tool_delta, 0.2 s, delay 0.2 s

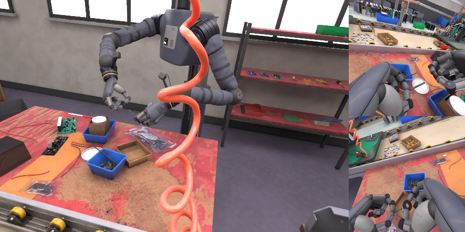R -171 364 766, 74 65 -19, -46 27 -85, 8, tips 17 31 106, 17 65 107, 6 44 69, -10 41 61, -21 40 55. L -129 408 753, -77 61 20, 25 0 97, 0, tips 17 -38 106, 19 -52 108, 6 -45 64, -10 -42 58, -21 -41 52. Camera 1330, 4 45 89, 100 -8 0

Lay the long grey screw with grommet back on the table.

R499498524500500500498t500501499i500499499m500500500r500500500l500500500 L500500500t500497499i501504498m500500500r500500500l501501500
